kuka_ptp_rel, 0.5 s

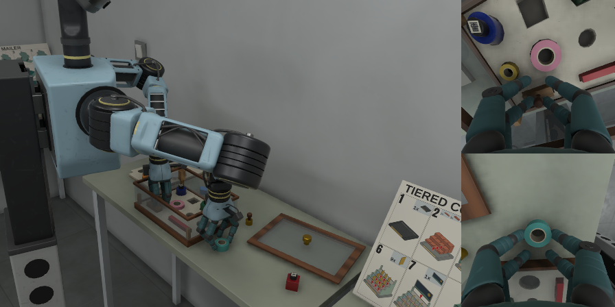R joints 85 53 -120 122 -112 64 64, 348 -187 19, 0 0 -100, -98 -21 0, 35, tips 19 -26 131, 19 26 131, -19 20 129, -19 -21 129. L joints 84 24 -117 128 -113 71 10, 264 48 43, -1 0 -100, -14 -99 0, 20, tips 19 18 131, 19 -18 131, -19 -13 129, -19 14 129. Torso joints 746. Base. Camera -111 -1037 704, 46 80 -40, 88 -48 4

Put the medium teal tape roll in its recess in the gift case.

R: PTP_REL {A1 2.45, A2 1.76, A3 1.33, A4 2.78, A5 2.35, A6 2.54, A7 -0.45}
R: GRIP(20.4)
R: SET_thumb({thumb_x 0.0, thumb_y -1.4, thumb_z 1.6})
R: SET_index({index_x 0.0, index_y 3.4, index_z 1.7})
R: SET_middle({middle_x 0.0, middle_y 3.8, middle_z 2.4})
R: SET_ring({ring_x 0.0, ring_y -2.7, ring_z 1.6})
L: PTP_REL {A1 2.19, A2 0.71, A3 2.42, A4 2.27, A5 3.21, A6 1.84, A7 0.12}
L: GRIP(21.2)
L: SET_middle({middle_x 0.0, middle_y -4.7, middle_z 2.9})
L: SET_ring({ring_x 0.0, ring_y 4.0, ring_z 2.5})
